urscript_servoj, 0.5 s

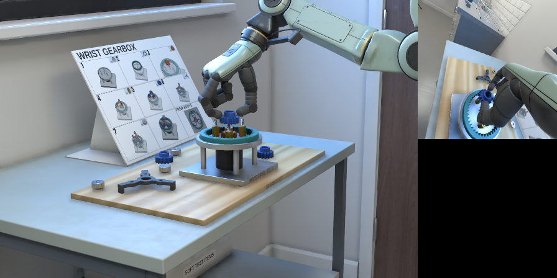R joints -4 -4 114 32 -89 -54, 459 147 141, 1 2 -100, 44 90 2, 20, tips 23 29 129, 23 82 131, 8 54 76, -14 51 67. Torso joints 780. Camera -422 1288 451, 62 -75 -24, -78 -63 -2
servoj([-0.0686, -0.0738, 1.9964, 0.5662, -1.5482, -0.9448])
rq_move(210)
set_thumb([0.023, 0.029, 0.129])
set_index([0.023, 0.082, 0.131])
set_middle([0.008, 0.054, 0.076])
set_ring([-0.014, 0.051, 0.067])
set_torso([0.780])

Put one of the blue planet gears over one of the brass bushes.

servoj([-0.0511, -0.0549, 1.9350, 0.6190, -1.5547, -1.0319])
rq_move(244)
set_thumb([0.022, 0.033, 0.127])
set_index([0.024, 0.074, 0.128])
set_middle([0.009, 0.054, 0.076])
